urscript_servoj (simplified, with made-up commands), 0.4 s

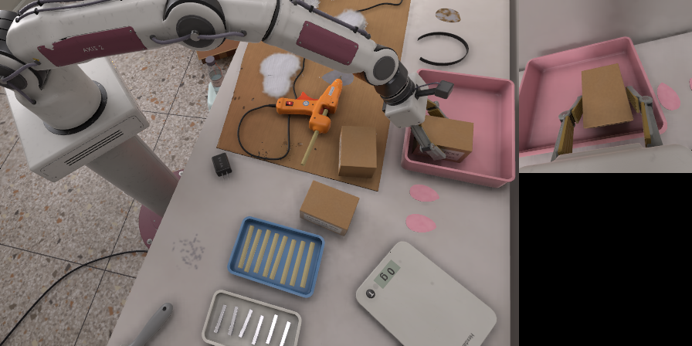R joints 35 77 45 144 -18 -134, 713 -550 42, 44 -54 -72, -77 -63 0, 89. Camera 213 -686 721, 13 41 -90, 83 -54 -13
servoj([0.6121, 1.3436, 0.7868, 2.5069, -0.3223, -2.3353])
rq_move(98)

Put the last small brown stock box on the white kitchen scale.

servoj([0.6117, 1.3232, 0.8105, 2.5030, -0.3220, -2.3312])
rq_move(97)
